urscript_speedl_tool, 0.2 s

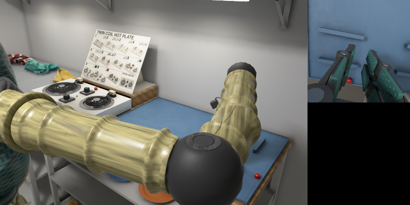R 262 486 763, -1 100 0, 71 0 70, 24. Base. Camera 1444, 0 41 91, 100 0 0

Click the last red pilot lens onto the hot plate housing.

speedl(in_tool([-0.235, 0.000, 0.018, 0.00, 0.05, 0.03]), a=5)
rq_move(201)
set_base([0.000, 0.000, 0.00])
